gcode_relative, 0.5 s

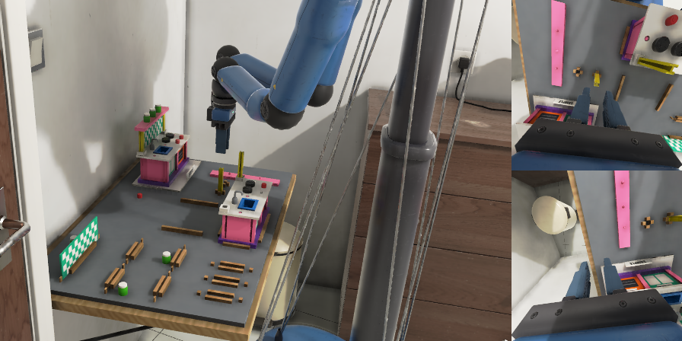R 412 -379 911, 0 0 -100, 0 100 0, 28. L 371 -169 923, 0 0 -100, 0 100 0, 26. Base. Camera 36 1354 1536, 14 -91 -40, -98 -18 7

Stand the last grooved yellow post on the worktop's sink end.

T1 G91 G1 X0.0 Y-0.1 Z-34.9
T2 G91 G1 X0.0 Y0.0 Z-35.5
